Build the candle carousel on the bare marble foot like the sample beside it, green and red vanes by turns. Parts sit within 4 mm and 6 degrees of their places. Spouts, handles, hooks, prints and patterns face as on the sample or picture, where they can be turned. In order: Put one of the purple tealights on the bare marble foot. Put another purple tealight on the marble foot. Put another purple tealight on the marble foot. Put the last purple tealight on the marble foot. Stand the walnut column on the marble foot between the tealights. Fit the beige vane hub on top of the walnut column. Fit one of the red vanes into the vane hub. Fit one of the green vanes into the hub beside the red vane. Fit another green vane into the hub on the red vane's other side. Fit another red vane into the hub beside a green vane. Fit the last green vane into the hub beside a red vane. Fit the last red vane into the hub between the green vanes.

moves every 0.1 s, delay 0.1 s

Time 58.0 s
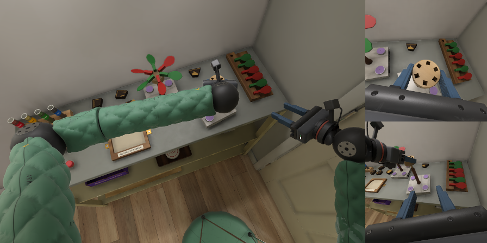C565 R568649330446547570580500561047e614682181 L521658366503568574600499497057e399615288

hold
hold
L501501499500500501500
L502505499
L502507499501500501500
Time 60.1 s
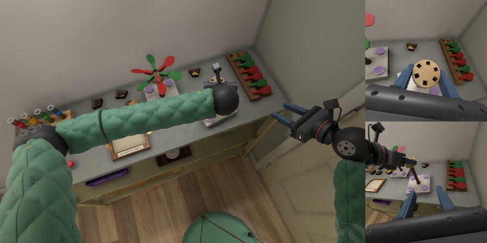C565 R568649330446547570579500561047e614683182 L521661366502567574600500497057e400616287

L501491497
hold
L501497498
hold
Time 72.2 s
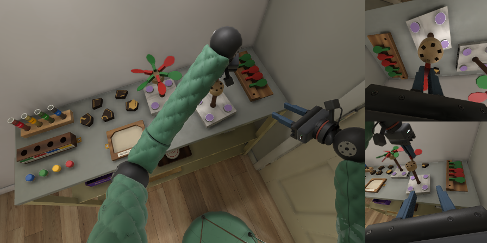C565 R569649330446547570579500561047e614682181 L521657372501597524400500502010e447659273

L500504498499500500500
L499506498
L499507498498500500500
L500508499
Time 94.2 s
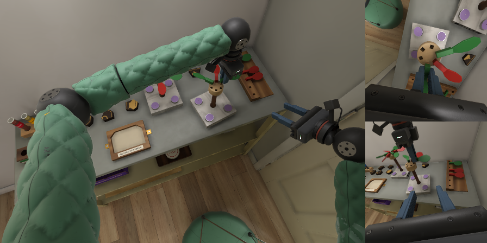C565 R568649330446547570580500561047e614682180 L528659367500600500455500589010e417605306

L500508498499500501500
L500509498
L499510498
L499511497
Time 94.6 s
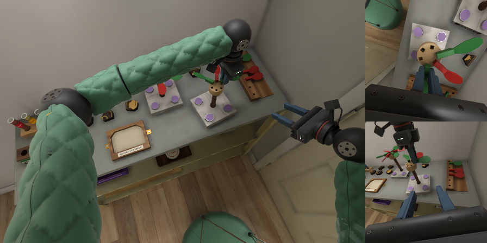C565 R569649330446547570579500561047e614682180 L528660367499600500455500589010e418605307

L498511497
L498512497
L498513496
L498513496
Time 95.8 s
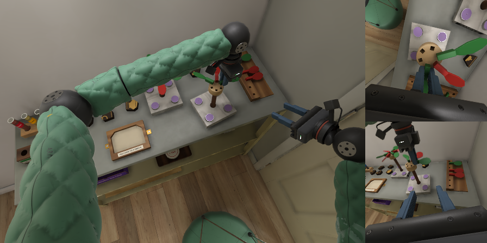C565 R568649330446547570579500561047e614682180 L528662367499600500455500589010e418607306

L500499499499500501515
L500499498
hold
L500499498
hold
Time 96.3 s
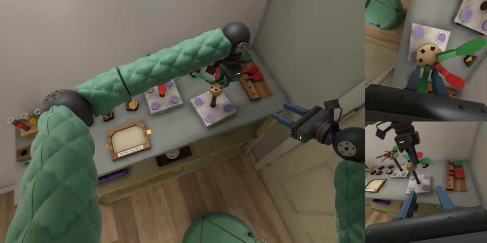C565 R568649330446547570579500561047e614682180 L527662367499600499455500589025e418607306

hold
L500492499
L500486499
L502484500
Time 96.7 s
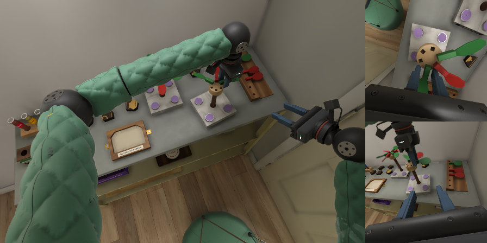C565 R568649330446547570579500561047e614682180 L527661367499600499455500589025e418606306

L504487501
L510486505500501500500
L516484510500503501500
L526485519500504501500
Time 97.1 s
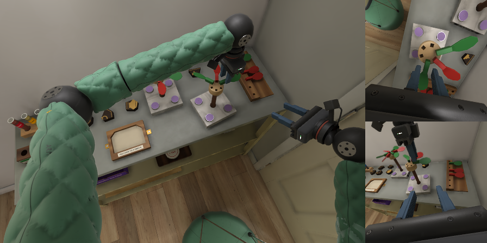C565 R568649330446547570580500561047e614682180 L529656368499600499456500590025e419604308

L534489527500505501500
L536498529499505501500
L532508528500504501500
L530523525500503501500
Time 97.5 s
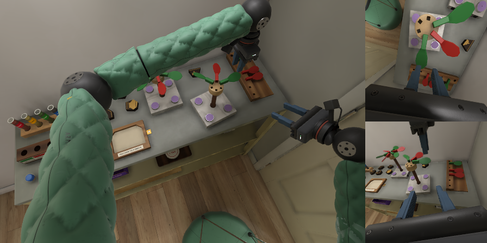C565 R568649330446547570580500561047e614682180 L541652379497600498462501592025e434601316

L528534523500503501500e543507508
L526543520e543511505
L522545517501502500500e539514502
L520547514e538517499
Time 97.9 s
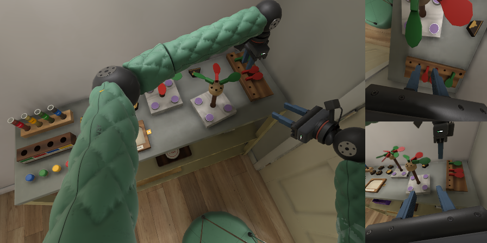C565 R569649330446547570580500561047e614682180 L553665389496600497465501594025e451603320

L518547513e539517497
L516545512e539516496
L515544510e539515495
L511536507e533512496
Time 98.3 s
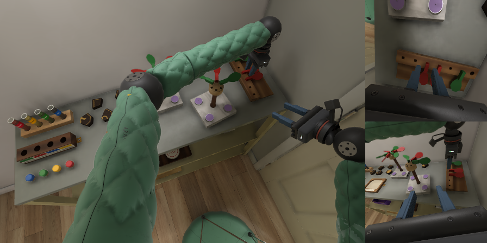C565 R569649330446547570580500561047e614682180 L562684396496600497467501594025e465610320

L507525505501501500500
L502513502
hold
hold
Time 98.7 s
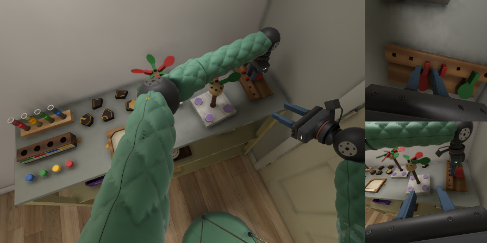C565 R569649330446547570579500561047e614682180 L566696399495600498468501595025e474613319

hold
hold
hold
hold
L498498499
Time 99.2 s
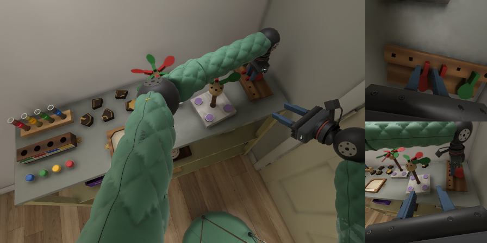C565 R569649330446547570579500561047e614682180 L565696399495600498468500595025e474613319

hold
hold
hold
hold
L500503499500499499500
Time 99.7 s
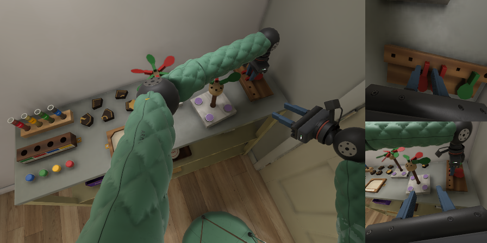C565 R569649330446547570579500561047e614682180 L565696399495600498468500595025e474613319

L500507499
L500509499501500499500
L500508499
hold
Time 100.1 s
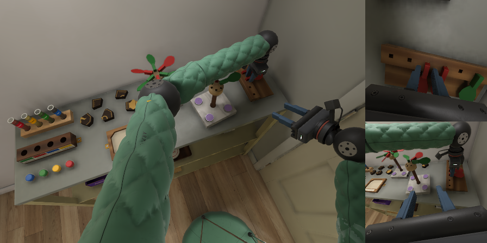C565 R569649330446547570579500561047e614682180 L565700399497600499467500594025e474615318

hold
L499498499
hold
L499499499500500500475
hold
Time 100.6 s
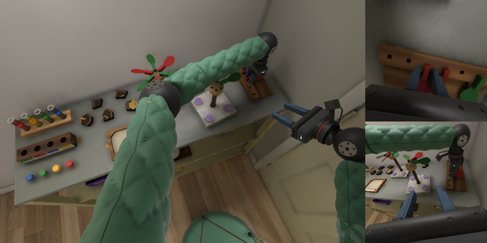C565 R569649330446547570579500561047e614682180 L565701399497600499467500594025e475615318

hold
hold
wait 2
L500490499
L500481499
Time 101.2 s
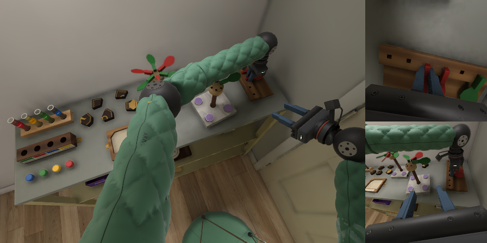C565 R569649330446547570579500561047e614682180 L565701399497600499467500594010e475615318

L500477499
L498477497
L495471493500502499500
L491465489500505498500e479488505
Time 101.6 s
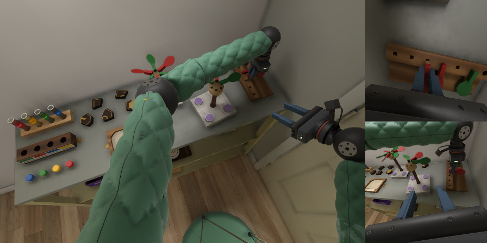C565 R569649330446547570579500561047e614682180 L566693398497600499467500594010e472613319

L488455484500508498500
L484448480500509498500
L482444477500511497500
L481445474500513497500
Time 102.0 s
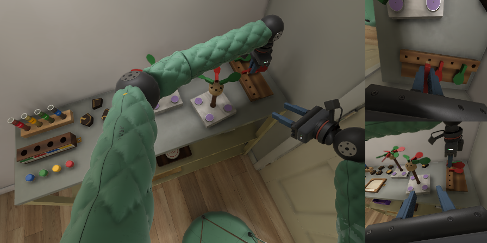C565 R569649330446547570579500561047e614682180 L561676393499600500477500597010e459607320

L478445471500516497500e461480500
L476450467499518497500
L473461465499521497500
L472473463499523498500
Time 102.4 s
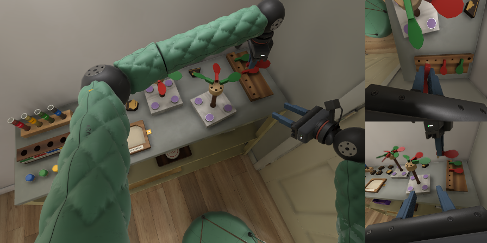C565 R569649330446547570579500561047e614682180 L553654381504600500498500600010e441600319

L467486462499526499500
L462496462499528500500
L461508468499526501500
L463516476500522502500
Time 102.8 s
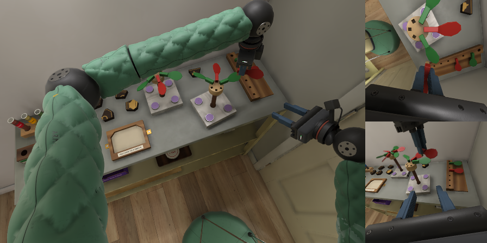C565 R569649330446547570579500561047e614682180 L540648366505600499533500594010e423597314

L471519486501516502500
L480515493501510502500
L491508496501505502500
L497502498500502501500
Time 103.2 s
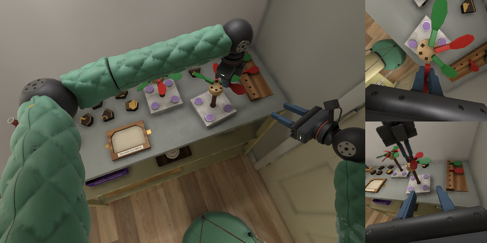C565 R568649330446547570579500561047e614682180 L528654359502600498555500583010e412597308

hold
hold
hold
hold
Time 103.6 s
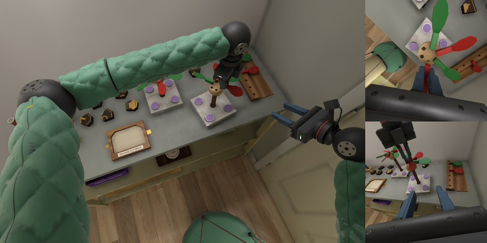C565 R568649330446547570579500561047e614682180 L527655359502600498557501582010e412597307

L501498499
L502498499
hold
hold
hold
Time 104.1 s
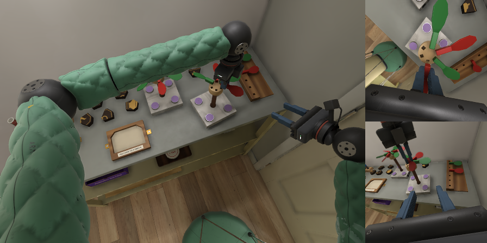C565 R568649330446547570579500561047e614682180 L527655359502600498556501583010e412597307

L501500499
L501502499501501500500e502499502
L501504499
L500504499501500500500
L500504499
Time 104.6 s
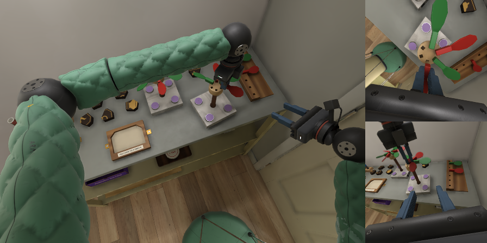C565 R568649330446547570579500561047e614682180 L527656359502600499557500582010e412597308

L500504499
L501505499
L501505498501500501500
L500505498
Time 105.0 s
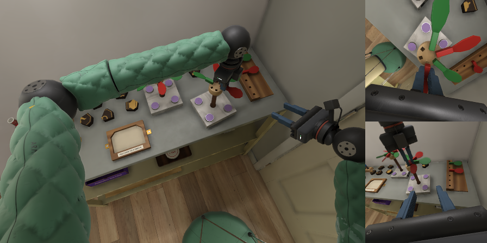C565 R568649330446547570579500561047e614682180 L527659359502600499557500582010e412598307

L500506499
L500507499500500501500
L500508499
L499509499
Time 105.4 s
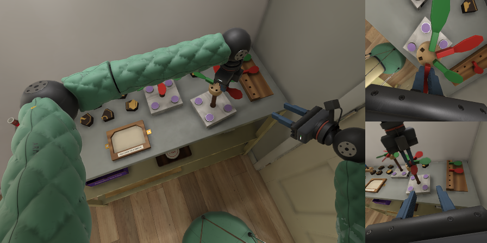C565 R568649330446547570579500561047e614682180 L528660359500600500557500582010e413598307

L499510499
L499510498
L499509498500500500500
L499510498
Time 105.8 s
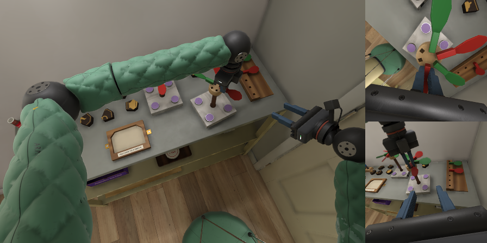C565 R568649330446547570579500561047e614682181 L527662359500600501557500582010e413599307

L498512498
L500499499500500500500
hold
hold
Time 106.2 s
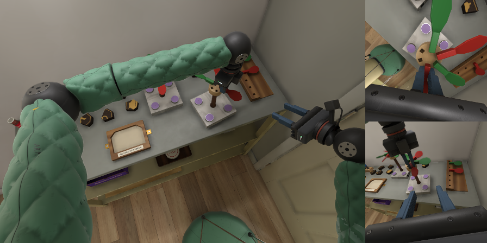C565 R569649329446547570580500561047e614682181 L527662359499600501557499582010e413599307

hold
hold
hold
L500499498500500500500
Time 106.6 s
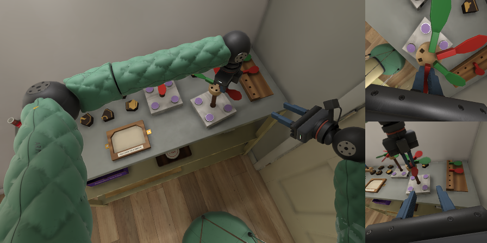C565 R568649330446547570579500561047e614682181 L527662359500600501557499582010e413599307

hold
hold
L500497499498500496500
L501495499496499493500
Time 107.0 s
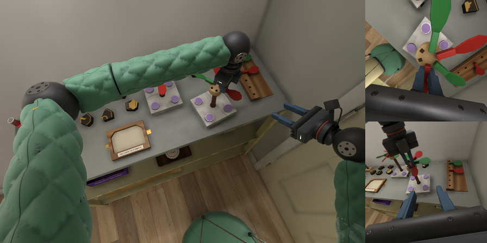C565 R568649330446547570579500561047e614682181 L527662359500600501557499582010e413599307

L501495500496495494500
L502496501499489498500
L503497504500481500500
L504499506500474500500
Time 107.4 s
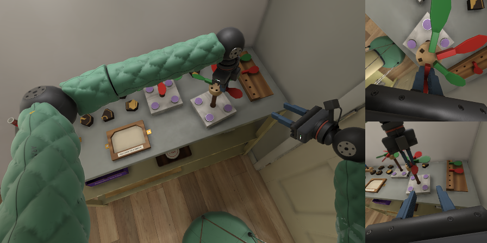C565 R568649330446547570579500561047e614682180 L527661359507600497550499586010e411601305

L504499507500469500500
L503499508500466500500
L501498509501465500500
L500498509501465500500e507508500
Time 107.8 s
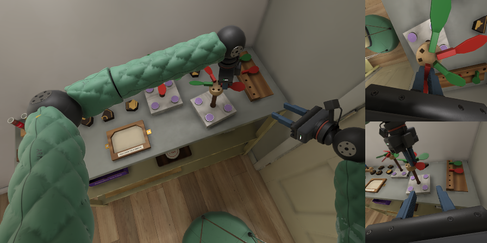C565 R568649330446547570579500561047e614682180 L529661363508600500510499599010e413605304

L499498508500466501500e507507500
L498498508500466500500e507508499
L497499507500465500500
L496499506500465500500
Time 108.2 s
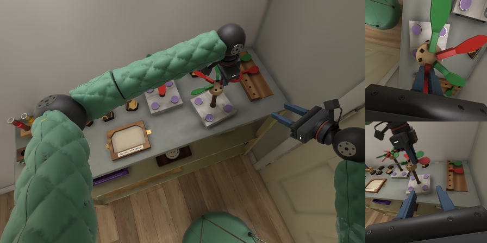C565 R568649330446547570579500561047e614682180 L528661367507600504461499592010e414608303

L495498506500465500500
L493498506500465500500
L492499505500466501500
L492499504500465501500
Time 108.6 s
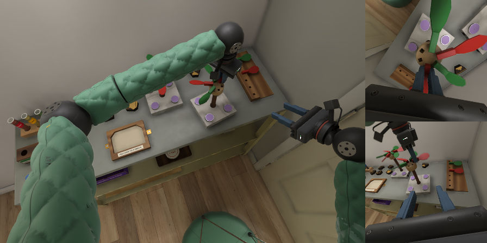C565 R568649330446547570579500561047e614682180 L525661370504600506421500561010e415613301

L492499502501467500500e504509497
L493499501501471500500e503508497
L494498501500477500500e504506498
L496499500500484500500e504505499
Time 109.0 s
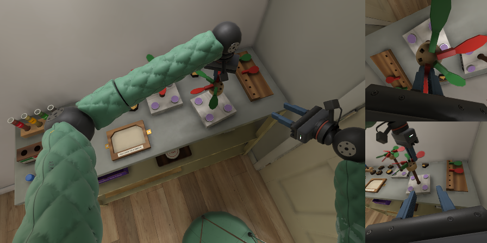C565 R568649330446547570579500561047e614682180 L522661371501600508402499519010e416617299

L498500499500492500500
hold
L501498499
L501498499500500500500
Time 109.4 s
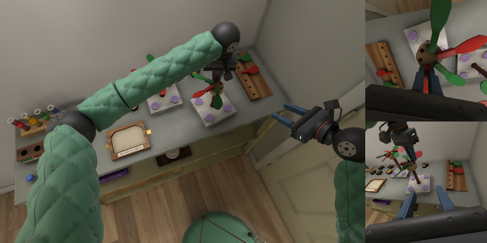C565 R568649330446547570579500561047e614682180 L521661372500600508400499504010e416618298

hold
L500498499500500500516
hold
hold
L501499498
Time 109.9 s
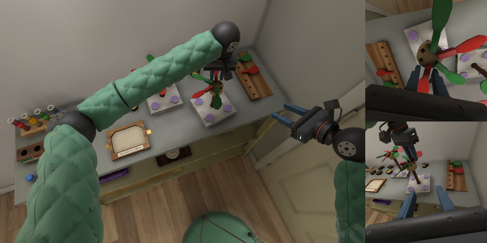C565 R568649330446547570579500561047e614682180 L521661372500600508400499504026e416618298

hold
hold
hold
L500492499
L501485499
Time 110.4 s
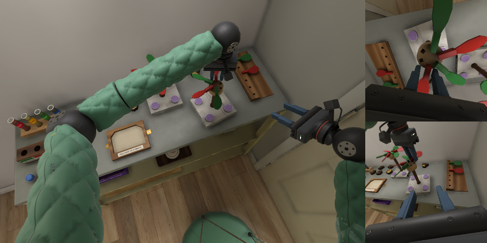C565 R568649330446547570579500561047e614682180 L521661371500600507400499504026e416618298

L502484500
L503487501500502500500
L507487504500504500500
L511484509500507500500
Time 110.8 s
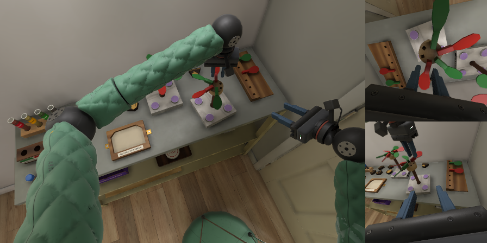C565 R568649330446547570579500561047e614682180 L521656372500600507400499506026e417616300

L516486514500511500500
L520491520500515500500
L524501527500519500500
L527509534501522500500
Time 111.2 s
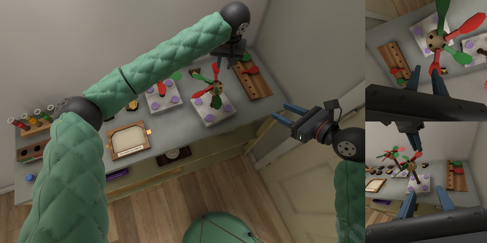C565 R568649330446547570580500561047e614682180 L528652380501600507403500523026e422613305

L527520538501524500500
L526528540501525500500
L524534539501524499500e542496517
L523536539501524499500
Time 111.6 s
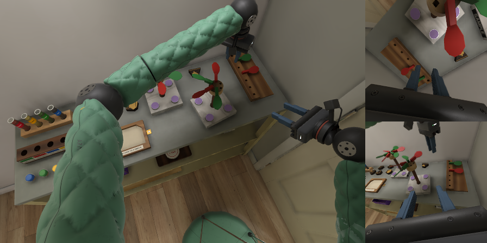C565 R569649330446547570580500561047e614682180 L539661396503600506416499555026e436610313

L522538538501523499500
L521539536501522500500
L519538535501521500500
L519538535501521500500
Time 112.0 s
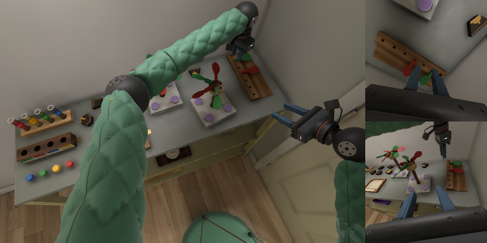C565 R569649330446547570580500561047e614682180 L548678412506600505438500579026e454609318

L517535532501519499500
L515531528501517499500
L509525521501514500500
L504516512501509500500
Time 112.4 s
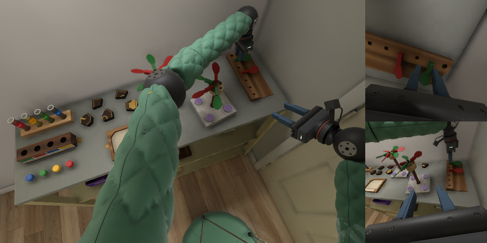C565 R569649330446547570580500561047e614682180 L555692426508600502462501592026e478609321

L499507505501504500500
L498502500
hold
hold
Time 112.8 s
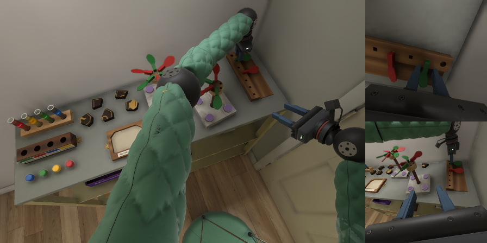C565 R569649330446547570579500561047e613682180 L555696429508600503467500594026e487608322

L500502498
L500506498
L499508497
L498507498
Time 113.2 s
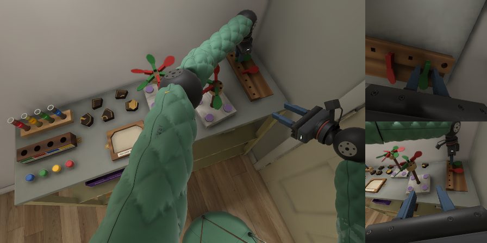C565 R569649330446547570580500561047e614682180 L556698428508600503467500594026e489608321

hold
L498500498
hold
hold
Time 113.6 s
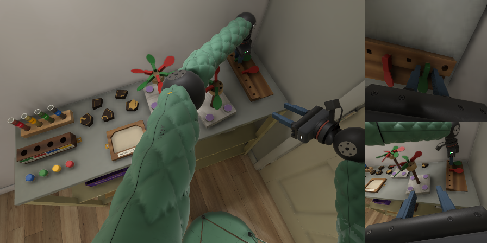C565 R569649330446547570579500561047e614682180 L555701429508600503467500594026e491609321

L499497498500501500474
hold
hold
hold
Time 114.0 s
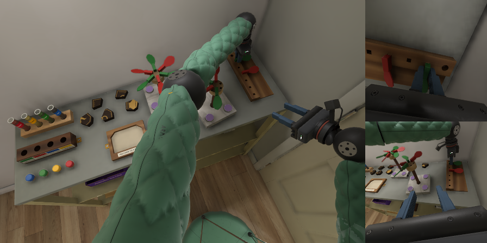C565 R569649330446547570579500561047e614682180 L555701429508600502468500595011e491609321

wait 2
L499489498
L500481498
L500477498
L499481496e500492503
